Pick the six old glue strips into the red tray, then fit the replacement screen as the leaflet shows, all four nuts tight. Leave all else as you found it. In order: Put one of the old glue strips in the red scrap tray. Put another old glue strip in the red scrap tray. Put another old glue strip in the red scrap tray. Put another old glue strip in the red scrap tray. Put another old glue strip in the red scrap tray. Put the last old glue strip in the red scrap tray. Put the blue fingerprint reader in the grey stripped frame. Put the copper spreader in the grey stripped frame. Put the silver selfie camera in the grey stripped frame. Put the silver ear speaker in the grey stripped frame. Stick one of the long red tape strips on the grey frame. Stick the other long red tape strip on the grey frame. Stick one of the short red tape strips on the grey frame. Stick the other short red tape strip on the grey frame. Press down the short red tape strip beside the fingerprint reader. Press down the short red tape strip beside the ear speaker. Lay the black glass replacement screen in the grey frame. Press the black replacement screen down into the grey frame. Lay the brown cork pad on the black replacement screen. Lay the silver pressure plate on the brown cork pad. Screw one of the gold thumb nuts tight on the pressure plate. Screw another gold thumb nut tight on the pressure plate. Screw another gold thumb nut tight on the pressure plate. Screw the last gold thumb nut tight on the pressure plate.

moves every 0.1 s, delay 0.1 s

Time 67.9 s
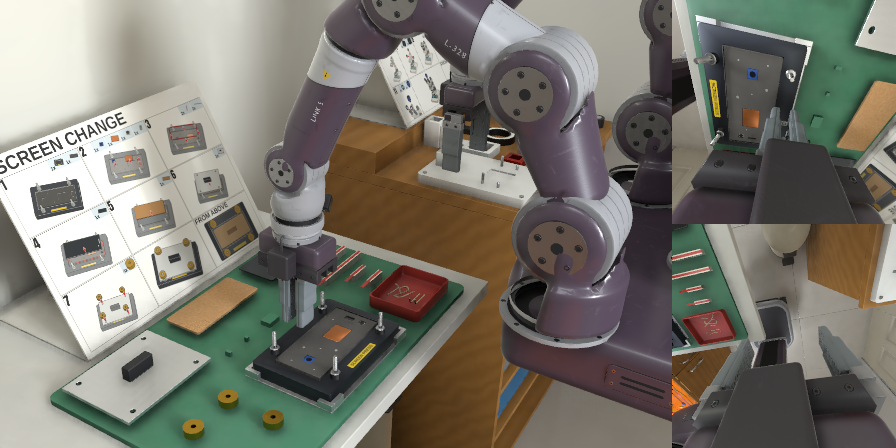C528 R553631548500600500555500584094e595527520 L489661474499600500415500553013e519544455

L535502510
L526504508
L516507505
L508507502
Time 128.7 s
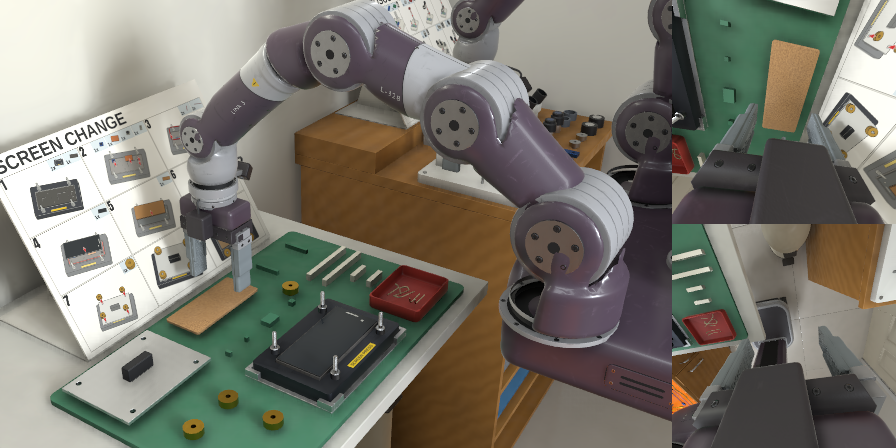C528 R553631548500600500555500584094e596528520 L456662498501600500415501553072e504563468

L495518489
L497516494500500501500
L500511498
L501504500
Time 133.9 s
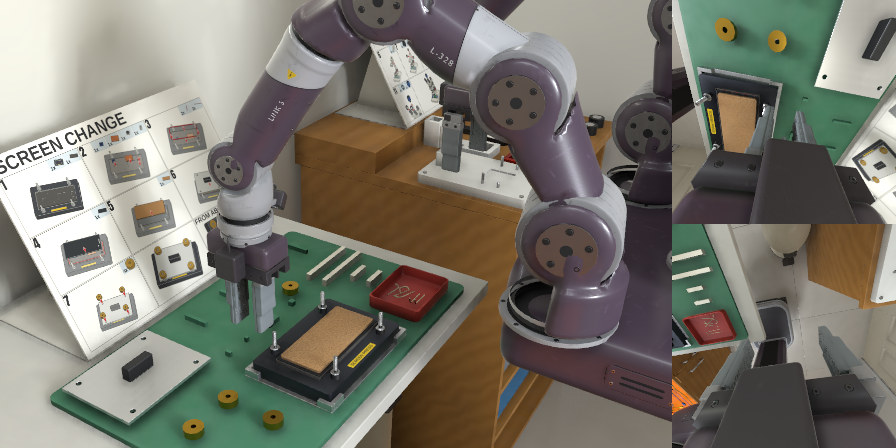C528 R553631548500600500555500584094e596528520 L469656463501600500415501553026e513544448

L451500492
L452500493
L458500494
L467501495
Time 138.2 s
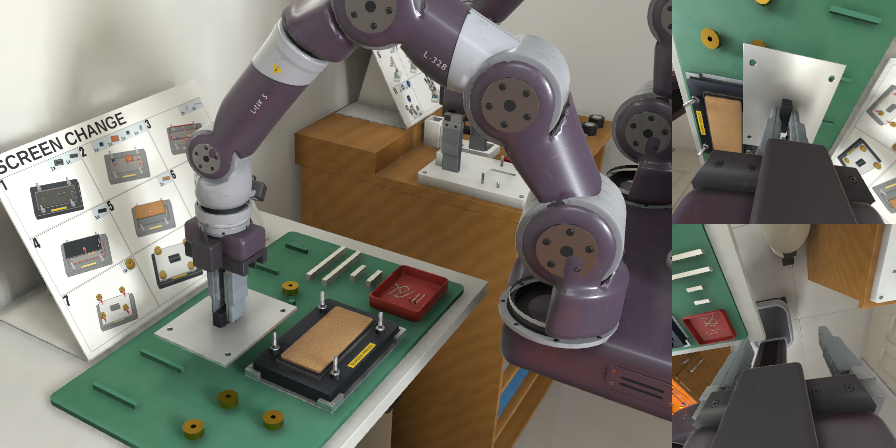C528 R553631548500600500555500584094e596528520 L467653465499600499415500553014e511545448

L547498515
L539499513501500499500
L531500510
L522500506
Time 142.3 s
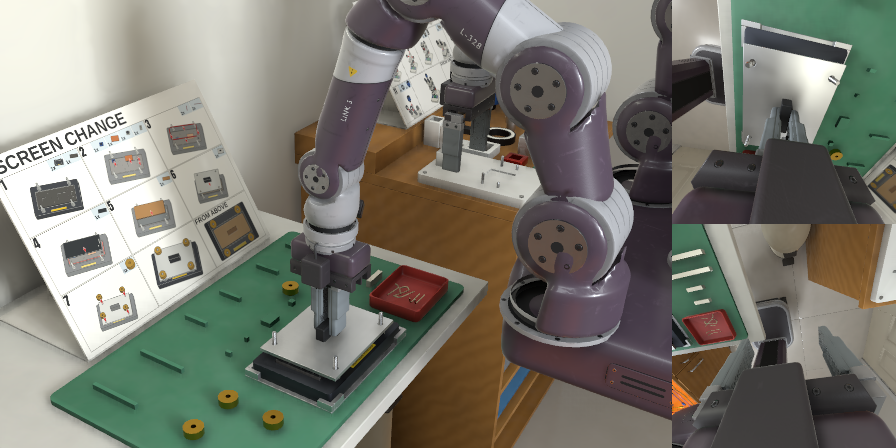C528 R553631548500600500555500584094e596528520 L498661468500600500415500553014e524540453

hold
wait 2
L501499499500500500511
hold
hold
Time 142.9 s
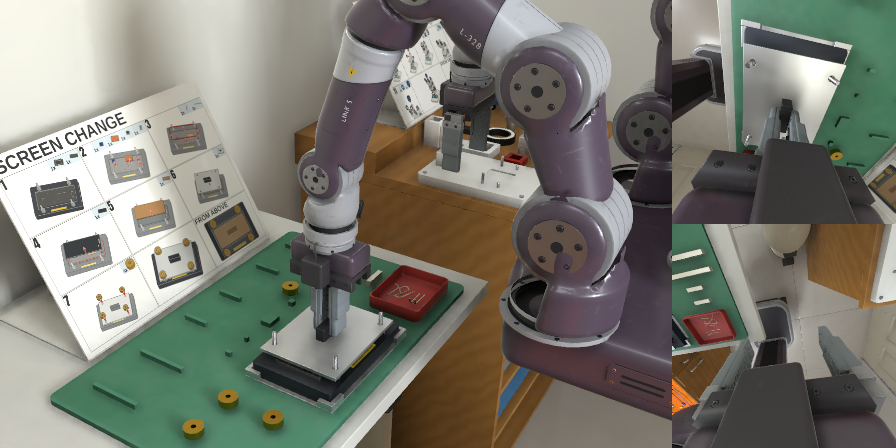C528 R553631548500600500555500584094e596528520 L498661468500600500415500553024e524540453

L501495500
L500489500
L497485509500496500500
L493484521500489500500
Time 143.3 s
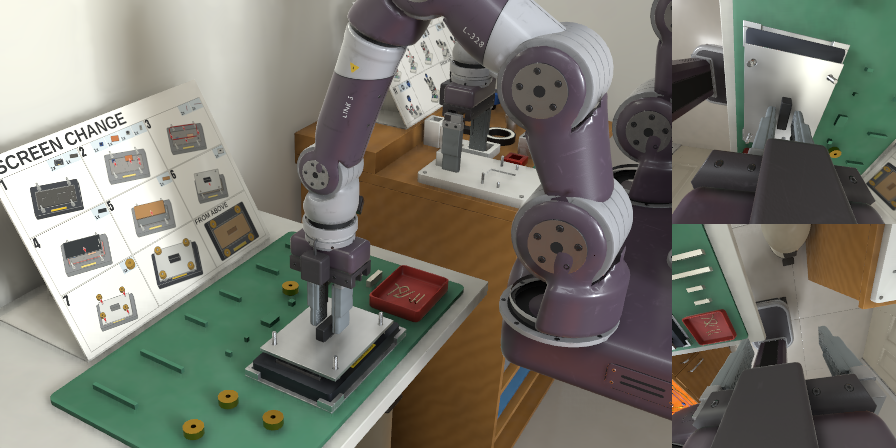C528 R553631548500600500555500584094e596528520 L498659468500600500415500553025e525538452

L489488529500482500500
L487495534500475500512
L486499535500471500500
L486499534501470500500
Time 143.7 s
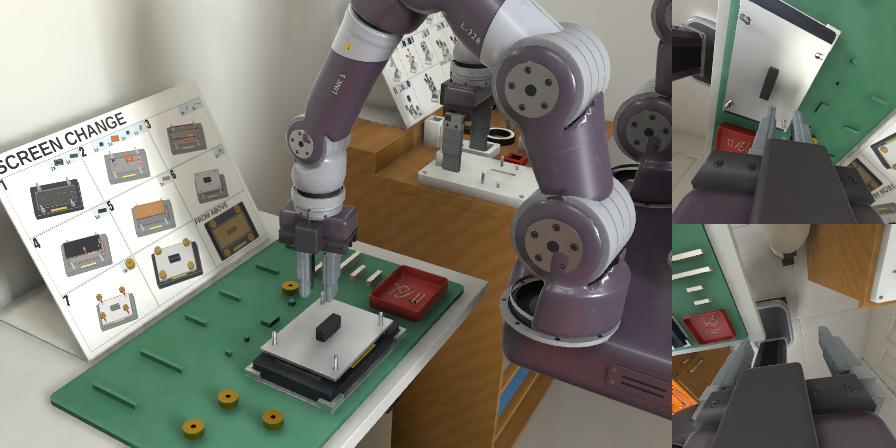C528 R553631548500600500555500584094e596528520 L493654480500600499404500529027e525539457

L487499534501470501500
L487500534501470501500
L487504534501473501500
L488510532501477500500
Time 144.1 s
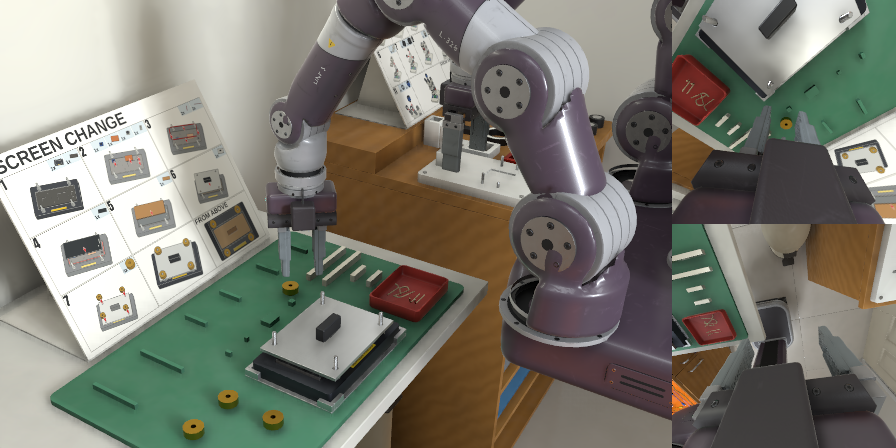C528 R553631548500600500555500584094e596528520 L487654495500600499401500483037e522544465

L491516523501486500500
L495522513501495501500
L498519506501499501500
L500513501
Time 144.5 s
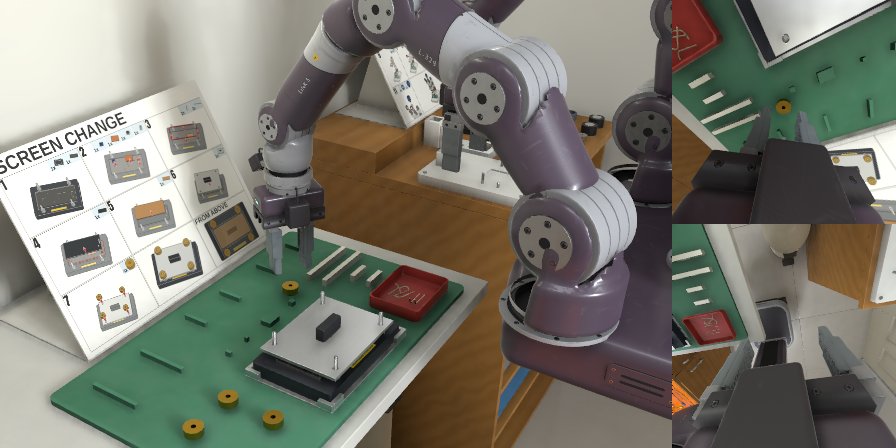C528 R553631548500600500554500584094e596528520 L483661506500600499408500461037e518553472

L500507499
hold
hold
hold
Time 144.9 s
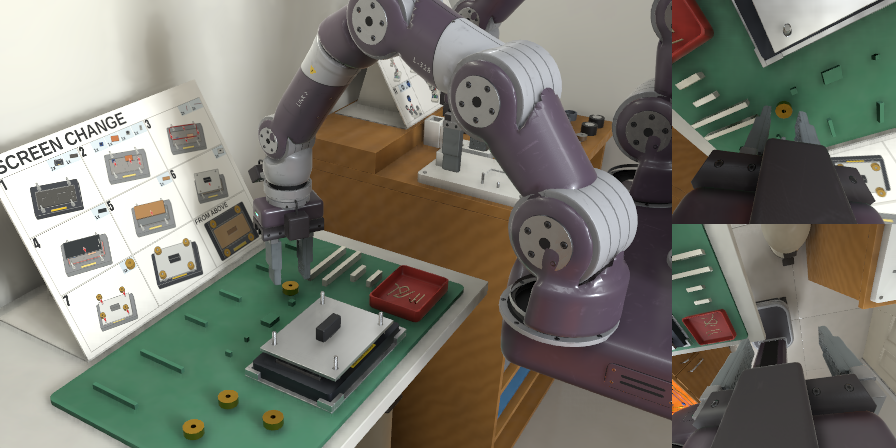C528 R553631548500600500555500584094e596528520 L482665507500600500408500461037e516556474

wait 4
L500500498
hold
L501499499
hold
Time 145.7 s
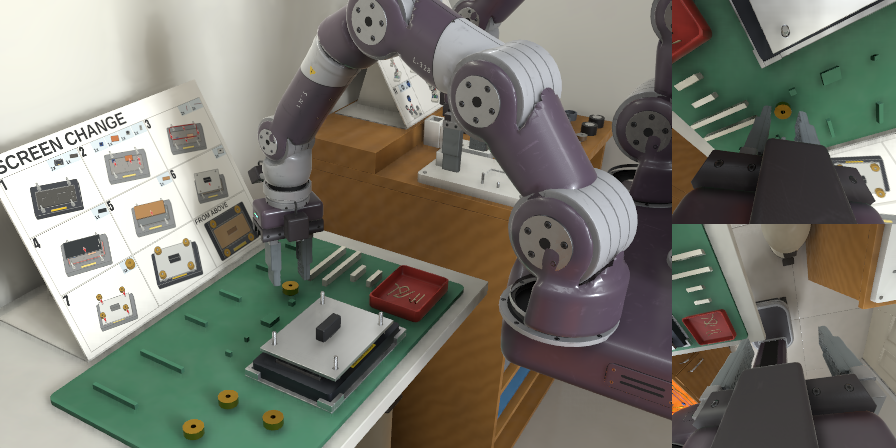C528 R553631548500600500555500584094e596528520 L482665506500600500408500461037e516556474

hold
L501504499
L501510499
L501512499
L501511499
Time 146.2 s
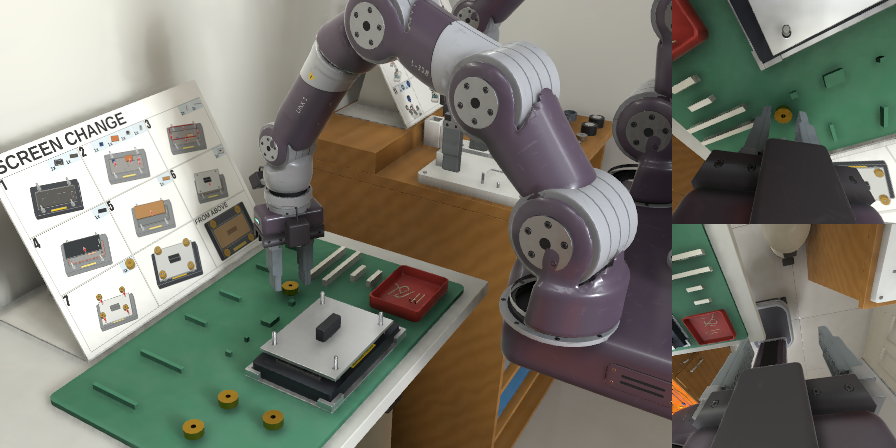C528 R553631548500600500555500584094e596528520 L482668506500600500408500461037e516557474

L501507499
L501503499
hold
hold
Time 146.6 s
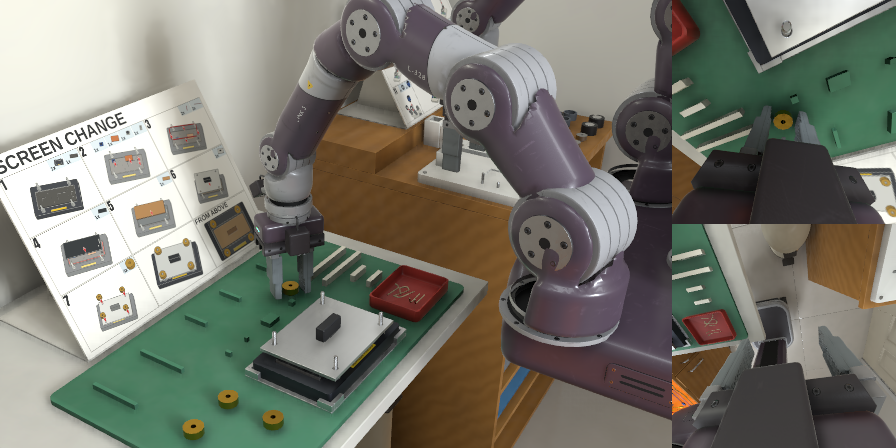C528 R553631548500600500555500584094e596528520 L482671506500600500408500461037e515559475

L500499499500500500485
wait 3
L501499499500500500495
hold
hold
L500493500
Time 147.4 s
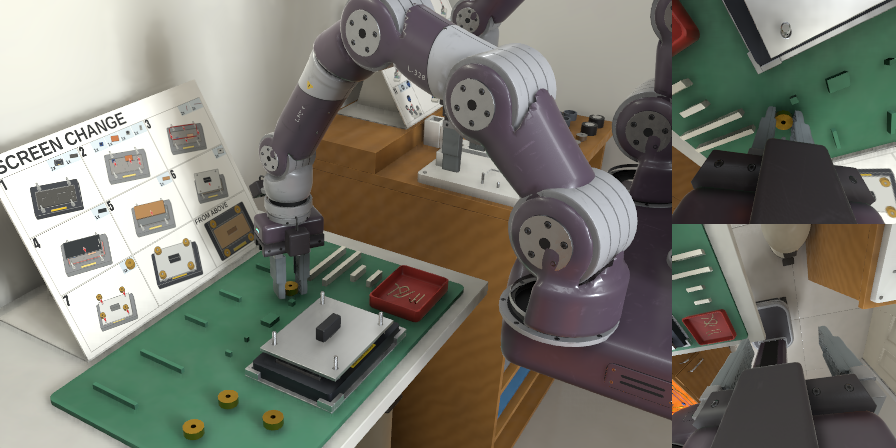C528 R553631548500600500555500584094e596528520 L482671506500600500408500461025e515559475

L501485499
L502474497
L505466493
L512469481500497500500
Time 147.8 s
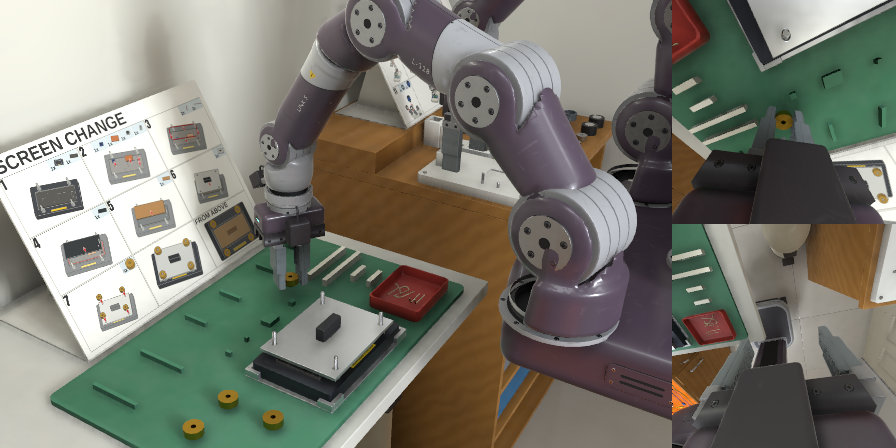C528 R553631548500600500555500584094e596528520 L483665505500600500408500461025e517555473

L519477469499493500500
L523487464499492499500
L522496464499492499500
L519500469499494500500
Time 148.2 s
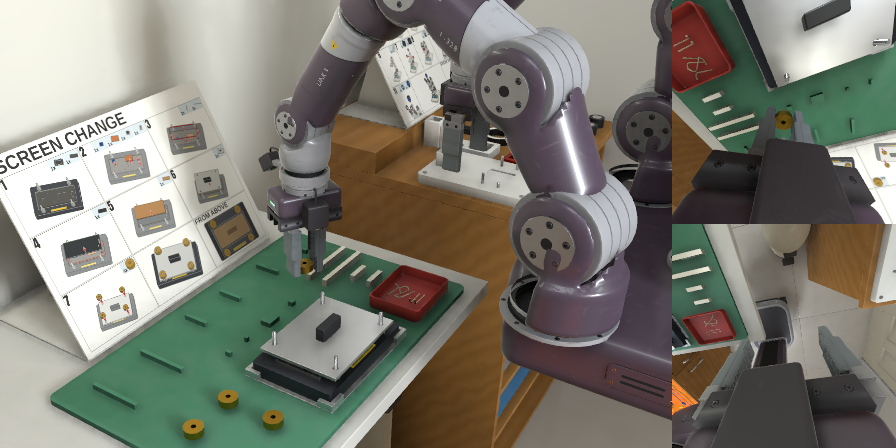C528 R553631548500600500555500584094e596528520 L490655494500600500411500454025e524543464

L515500476500496500500
L511500484500497499500
L507500490
hold
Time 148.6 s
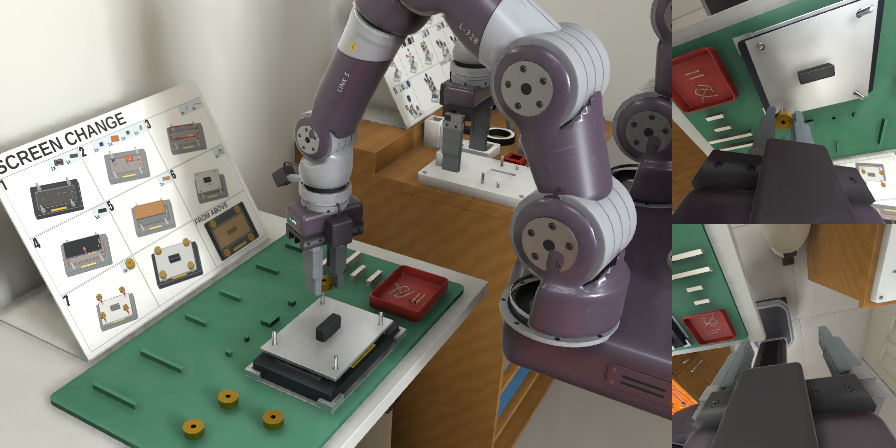C528 R553631548500600500555500584094e596528520 L496655484500600500415500447025e527539459

L502500498
hold
hold
hold
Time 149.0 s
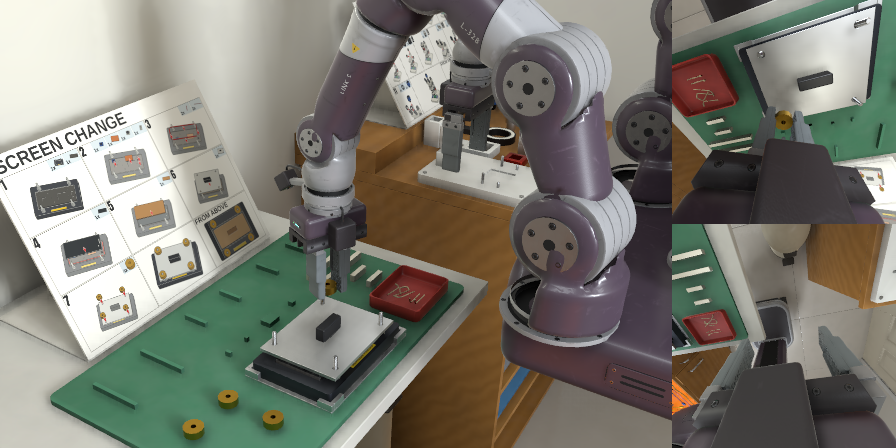C528 R553631548500600500555500584094e596528520 L497655482500600500415500447025e527539458

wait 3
L498499503
L496500507
L496501507
L498501506
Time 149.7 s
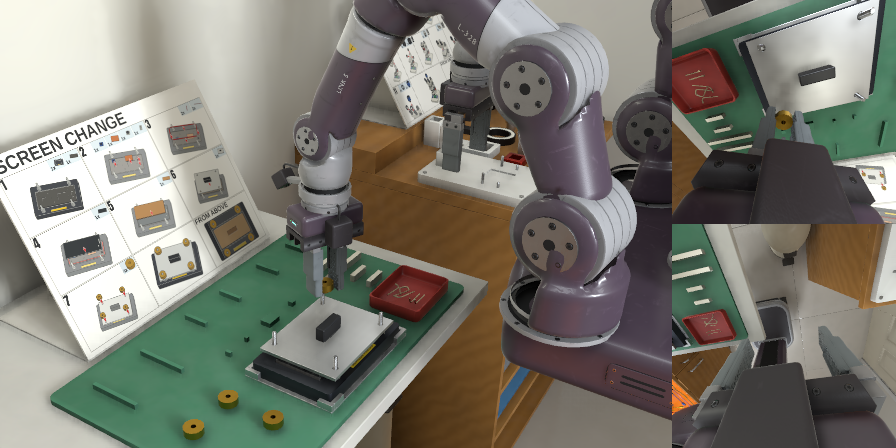C528 R553631548500600500555500584094e596528520 L496656484501600500415500447025e526540459

L499499503
hold
hold
hold
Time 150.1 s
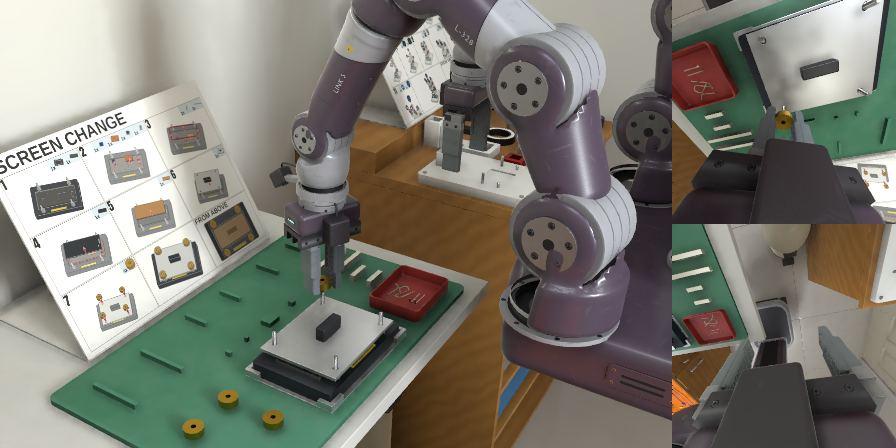C528 R553631548500600500555500584094e596528520 L495656486500600500415500447025e526541460

L501500500
L501501500
L501501499
L501502499
L501504499
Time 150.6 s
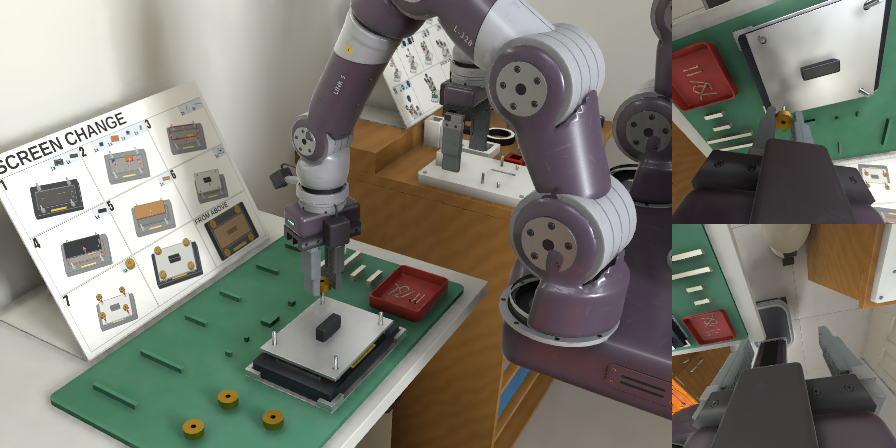C528 R553631548500600500555500584094e596528520 L495656486500600500415500447025e525541460

L500505500
L500505500
L501504500
L501504500
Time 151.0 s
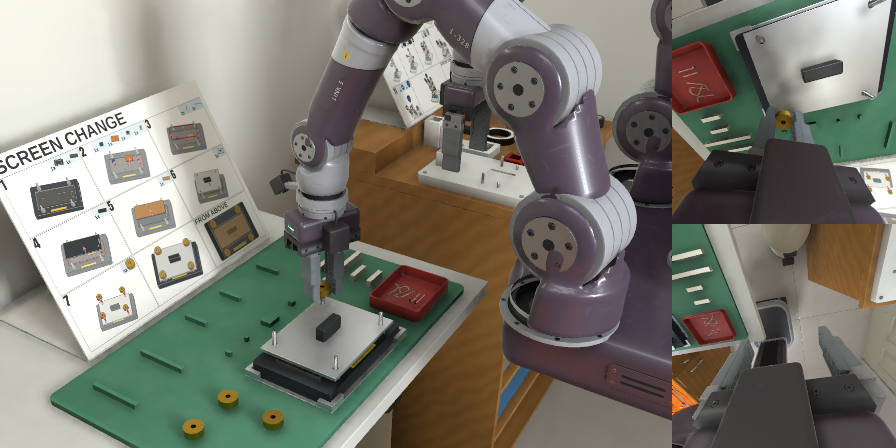C528 R553631548500600500555500584094e596528520 L495659486501600500415500447025e524542461

L501504500
L500504500
L500502500
L501499500
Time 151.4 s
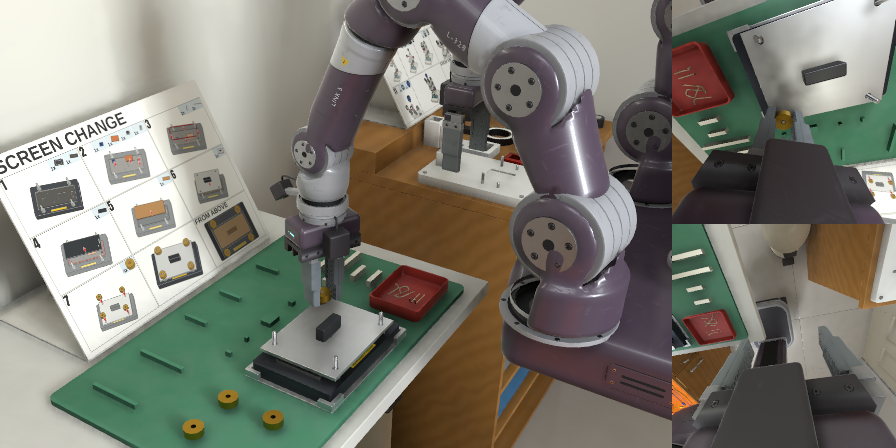C528 R553631548500600500554500584094e596528520 L495661486500600500415500447025e523544462

hold
hold
hold
hold
hold
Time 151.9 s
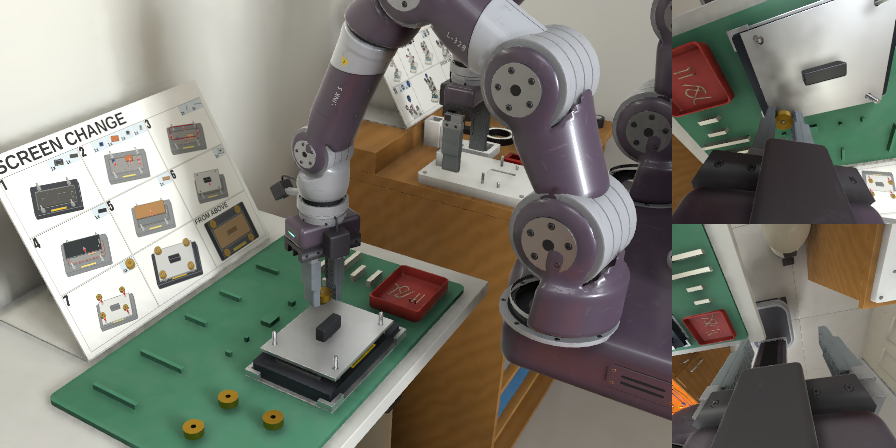C528 R553631548500600500555500584094e596528520 L495661486500600500415500447025e524544462

L500499500500524500504
L500499500500548500500
L500499500500556500500
L500499500500557500500
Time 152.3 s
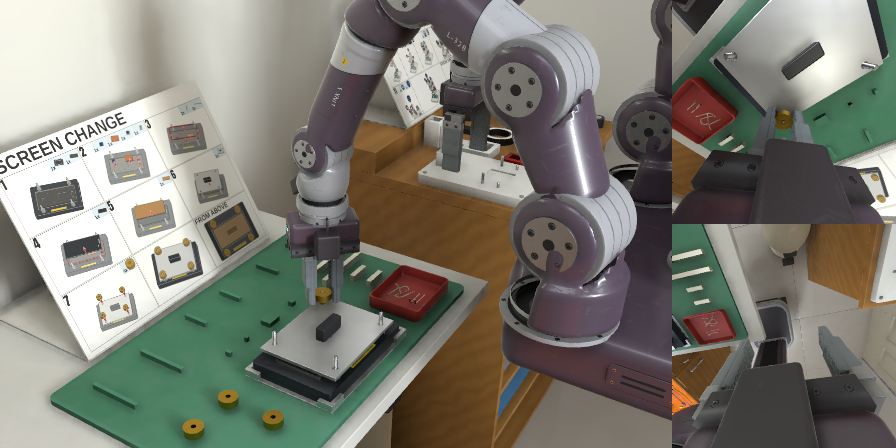C528 R553631548500600500555500584094e596528520 L495661486500600499400500492025e523544462

L500499500500557500500
L500499500500556500500
L501499500500556500500
L501499500500557500500
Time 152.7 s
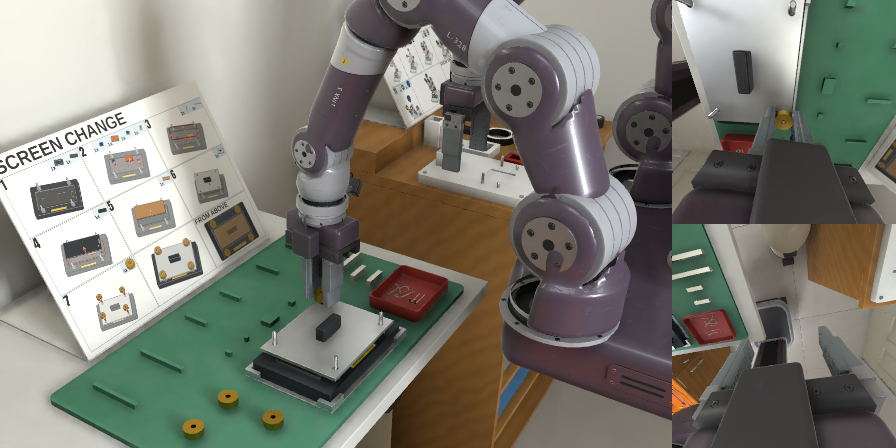C528 R553631548500600500555500584094e596528520 L495661486500600500430500571025e524544462

L501499500500557500500
L501499500500556500500
L501499500500556500500
L501499500500557500500
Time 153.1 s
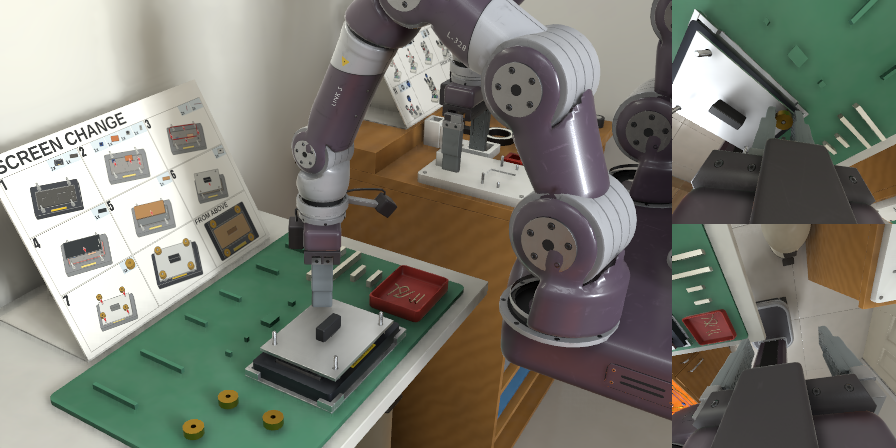C528 R553631548500600500555500584094e596528520 L495661486500600500509500600025e524544462

L501499500500557500500
L501499500499557500500
L501499500499556500500
L501499500500556500500
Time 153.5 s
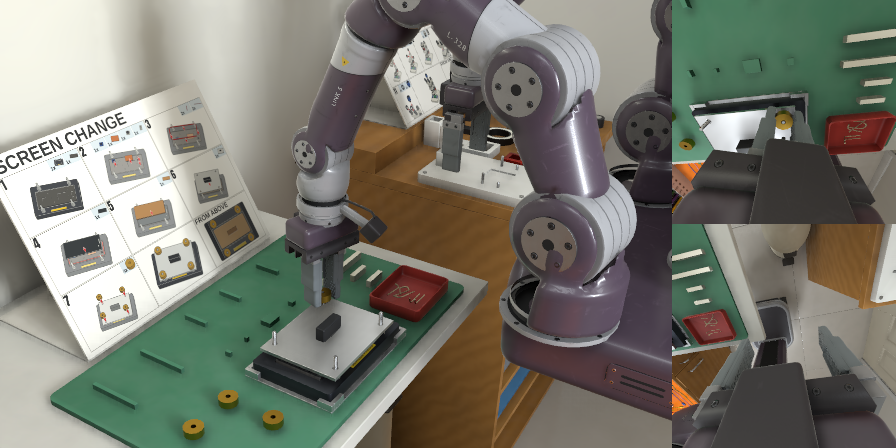C528 R553631548500600500555500584094e596528520 L495661486500600500583500556025e524544462

L501499500500557500500
L501499499500557500500
L501499499500556500500
L501499499500556500500
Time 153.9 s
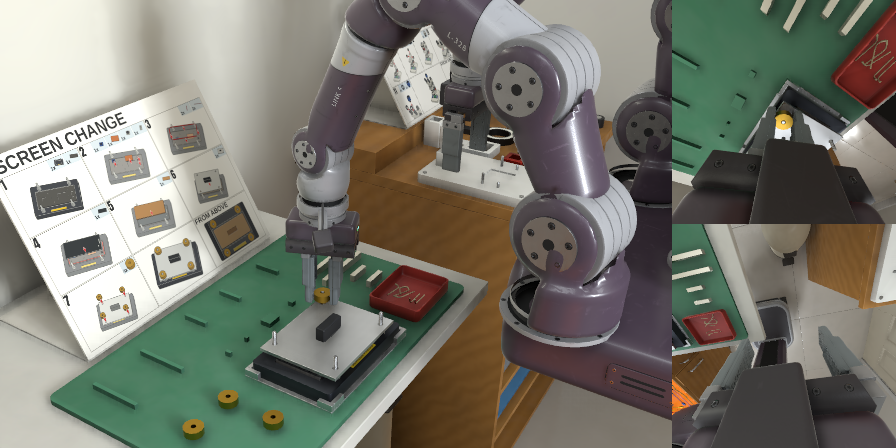C528 R553631548500600500555500584094e596528520 L495661486500600500596500473025e524544462

L501499499500557500500
L501499499500557500500
L501499499500557500500
L500499499500556500500
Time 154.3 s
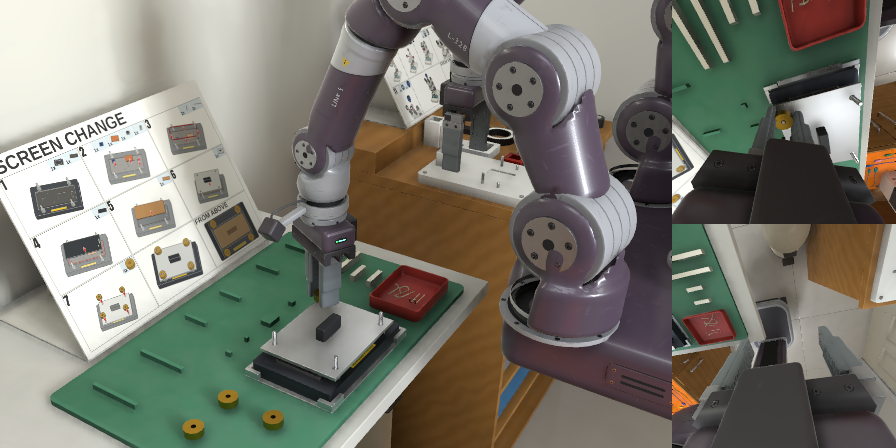C528 R553631548500600500555500584094e596528520 L495661486500600500540500409025e524544462

L500499499500556500500
L500500499500553501510
L500500500500533501506
hold
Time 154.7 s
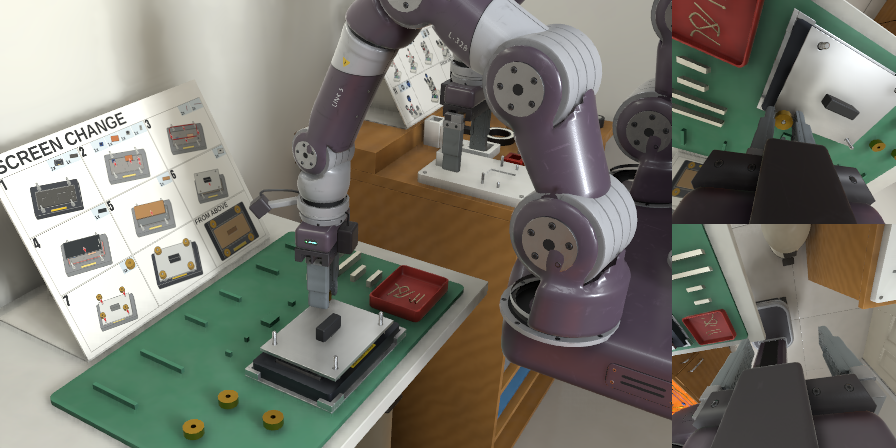C528 R553631548500600500555500584094e596528520 L495661486500600500463500407035e524544462

L501499499500501500500
L501499499500496500500
L501499499500475500500
L501499499500454500500
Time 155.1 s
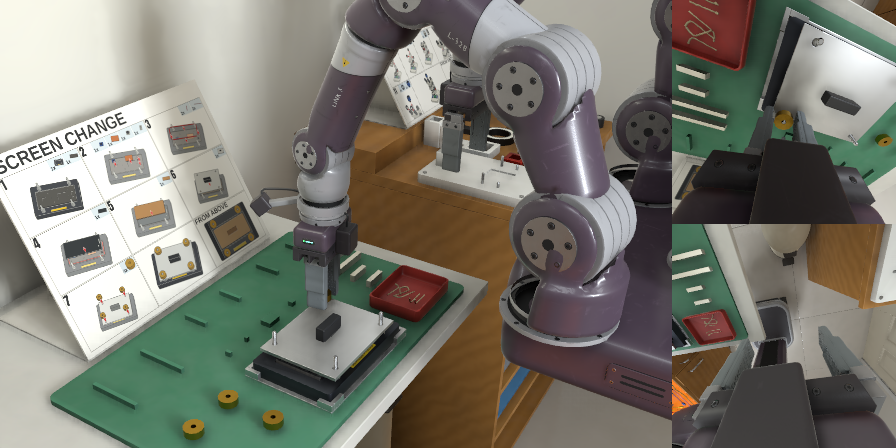C528 R553631548500600500555500584094e596528520 L495661486500600500467500406031e524544462

L501499499500445500500
L500499500500443500500
L500499500500443500500
L501499499500443500500
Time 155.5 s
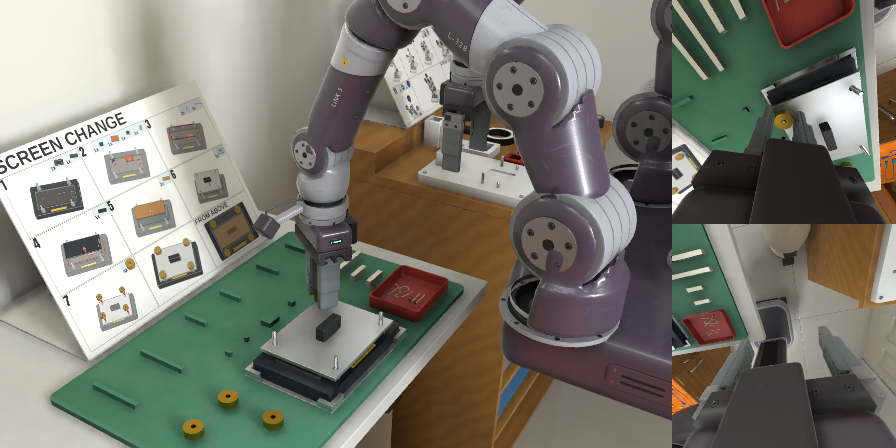C528 R553631548500600500555500584094e596528520 L495661486500600500548500412031e524544462

L501499499500443500500
L501499499500442500500
L501499500500443500500
L501499500500443500500
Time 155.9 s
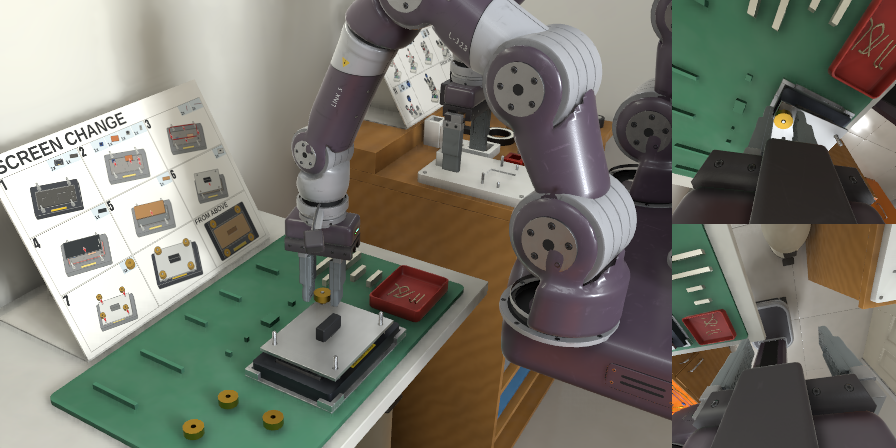C528 R553631548500600500555500584094e596528520 L495661486500600500598500482031e524544462

L501499499500443500500
L501499499500443500500
L501499499500443500500
L500499500500443500500
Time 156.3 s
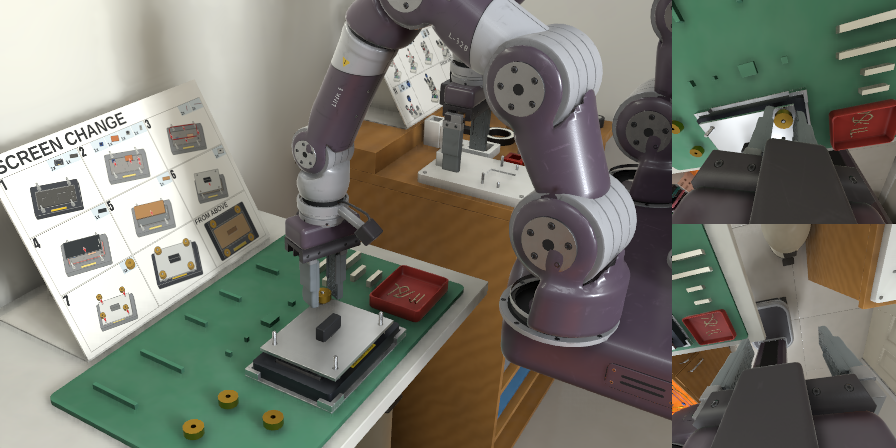C528 R553631548500600500555500584094e596528520 L495661486500600500577500564031e524544462

L500499500500444500500
L501499499500444501500
L501499499500443501500
L501499499501443500500
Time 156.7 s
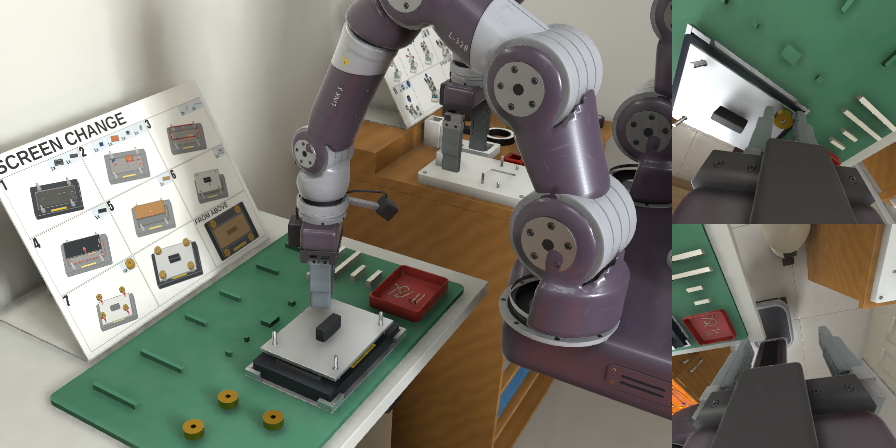C528 R553631548500600500555500584094e596528520 L495661486500600499500501600031e524544462

L501499499501443500500
L501500500500443500500
L501500500500443500500
L500499500500443501500
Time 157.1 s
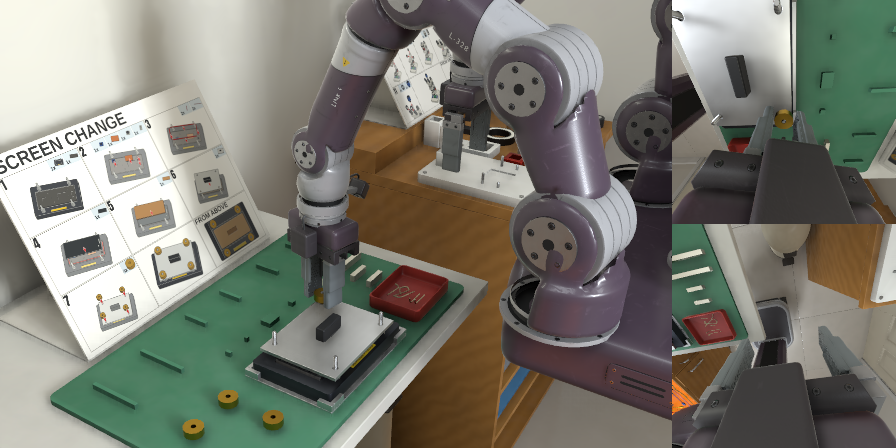C528 R553631548500600500555500584094e596528520 L495661486500600500423501564031e524544462

L500498499500443501500
L501499499501443500500
L501499499501443500500
L500499500500447500489
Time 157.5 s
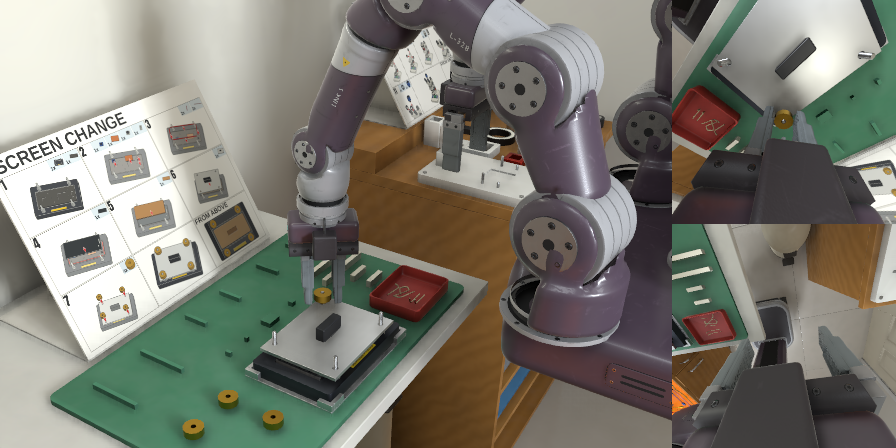C528 R553631548500600500555500584094e596528520 L495661486500600500402500481031e524544462

L501499500500468500500
L501499500500489501500
hold
L501499500500501500493
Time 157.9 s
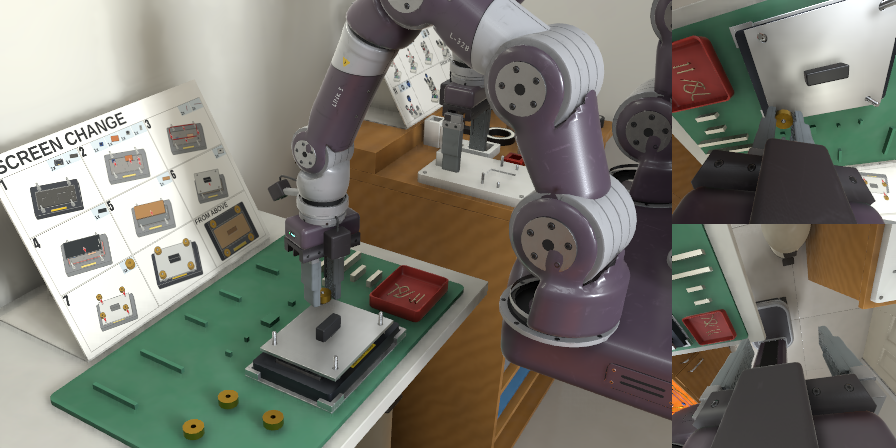C528 R553631548500600500555500584094e596528520 L495661486500600500418500443025e524544462

L501499500500501500504
hold
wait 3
L501499499500524500500
L501499500500549500500
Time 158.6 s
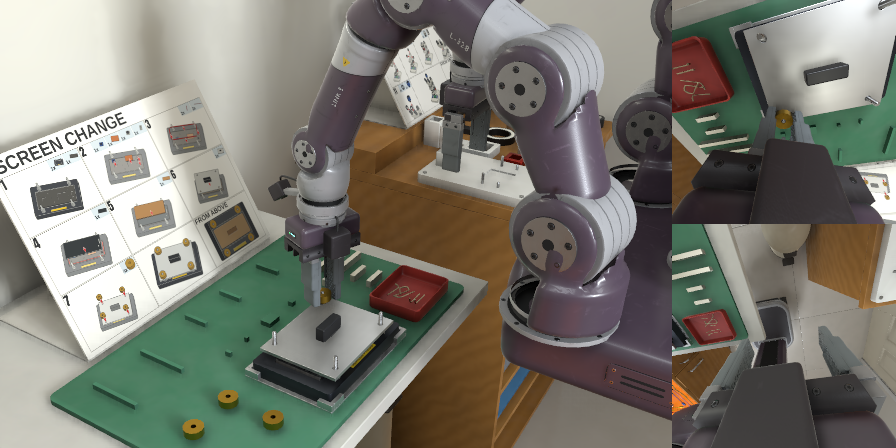C528 R553631548500600500555500584094e596528520 L495661486500600500417500444025e524544462

L501499500500557500500
L501499500500557500500
L501499500500557500500
L501499500500556500500
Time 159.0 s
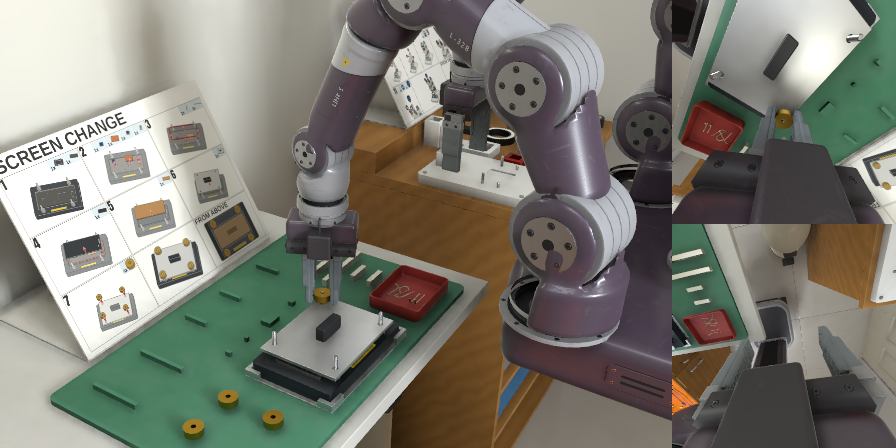C528 R553631548500600500555500584094e596528520 L495661486500600500402500522025e524544462

L501499500500557500500
L501499500500557500500
L501499500500557500500
L501499499499557500500
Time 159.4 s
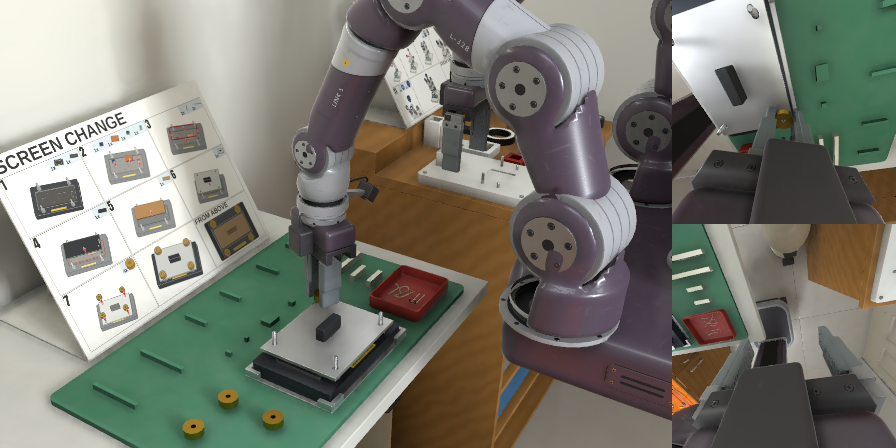C528 R553631548500600500555500584094e596528520 L495661486500600500454500589025e524544462

L501499499499557500500
L501499499500557500500
L501499499500557500500
L501499499499557500500
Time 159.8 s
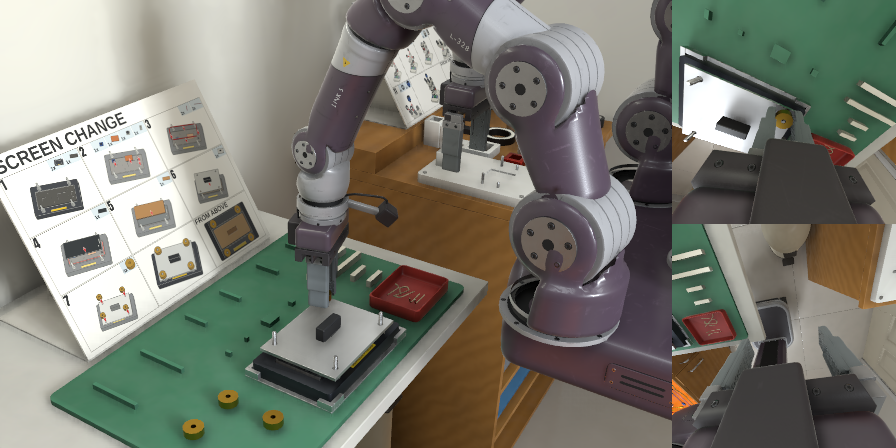C528 R553631548500600500555500584094e596528520 L495661486500600500539500592024e524544461

L501499500499557500500
L501499500500557500500
L501499499500557500500
L501499499500557500500
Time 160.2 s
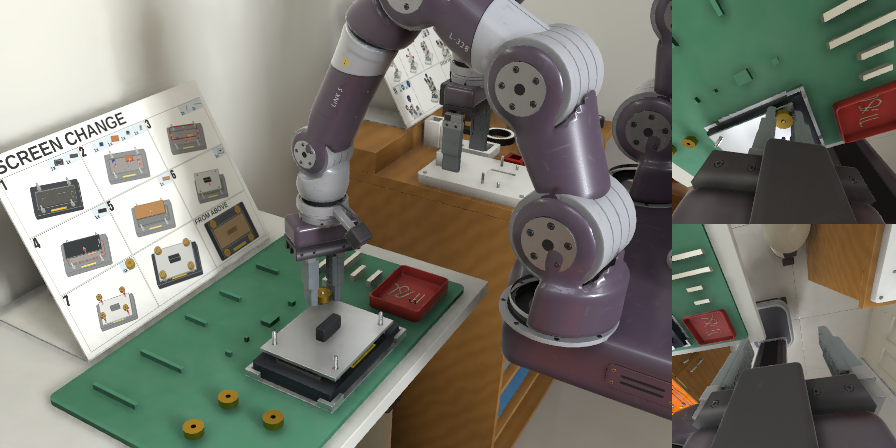C528 R553631548500600500555500584094e596528520 L495661486500600500596500528024e524544462

L501500499500557500500
L501500499500558500500
L501500499500557500500
L501500499500557500500
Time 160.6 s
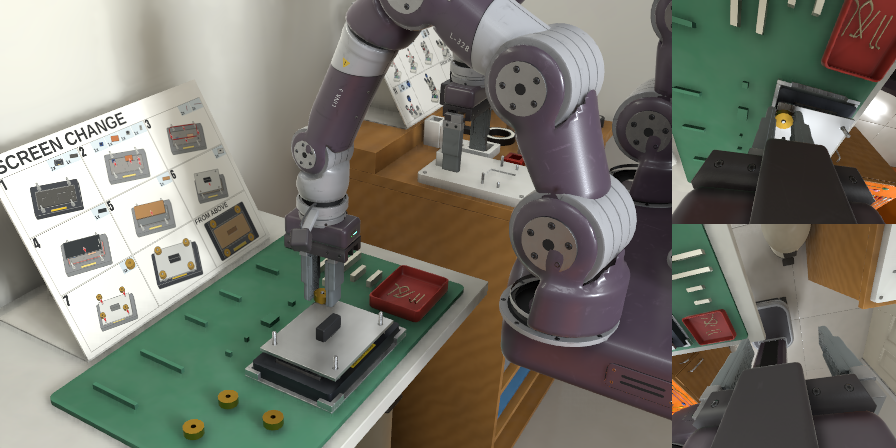C528 R553631548500600500555500584094e596528520 L495661486500600500582500443024e524544462

L501500499500557500500
Re500501500 L501500499500557500500e498498503
L501500499500557500500
L501500500500553500510
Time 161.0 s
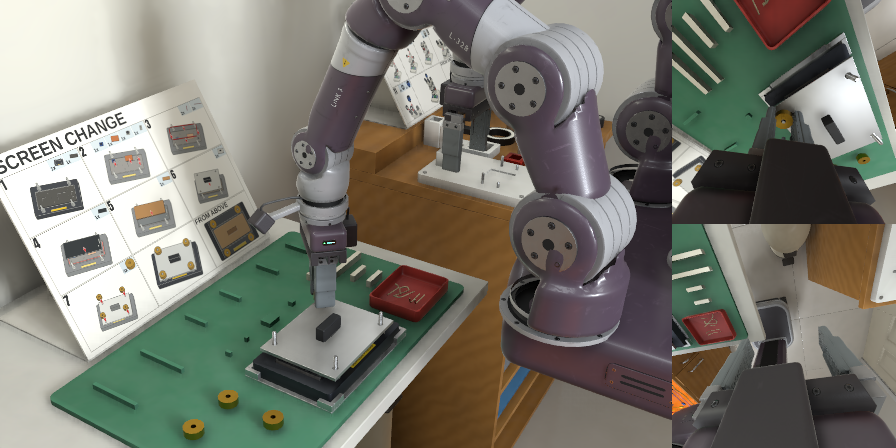C528 R553631548500600500555500584094e596528520 L495661486500600500509500400024e524544462

L501500499500532500507
L500499499500511500500
hold
L501499500500495500500
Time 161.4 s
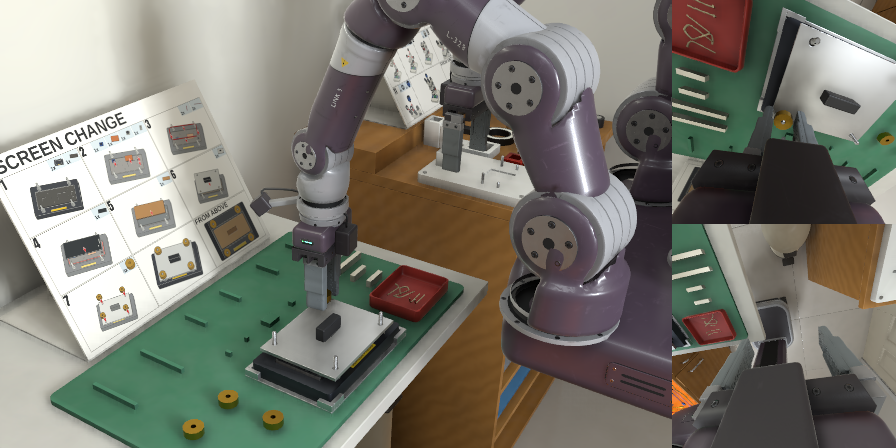C528 R553631548500600500555500584094e596528520 L495661486500600500459500409031e523544462

L501499500500475501500
L501499500500454501500
L501499499500445500500
L500499499500443500500
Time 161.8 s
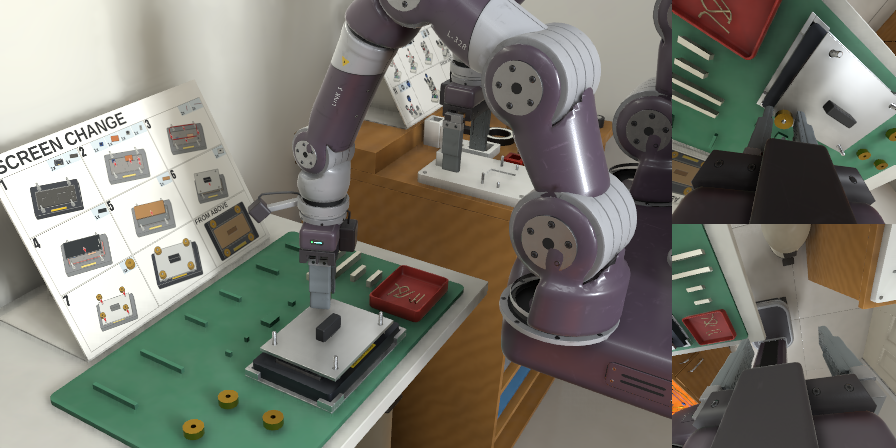C528 R553631548500600500555500584094e596528520 L495661486500600500495500400031e524544462

L500500499500443500500
L501500500500443500500
L501499500500443500500
L501499499500443500500
